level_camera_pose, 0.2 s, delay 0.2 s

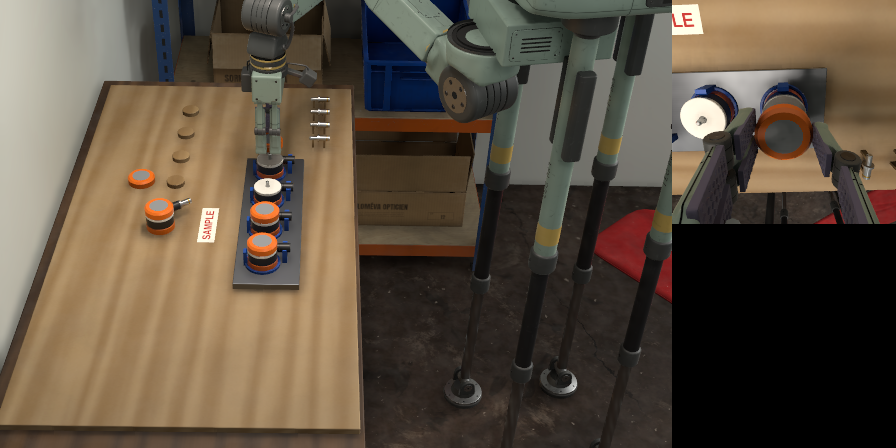R -101 1021 1586, 0 100 0, 3 0 100, 48. Base. Camera 1932, 1 61 79, 100 -2 0
R475755646500600500503500600048 B500500500

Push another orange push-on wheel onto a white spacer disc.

R475757646500600500503500600039
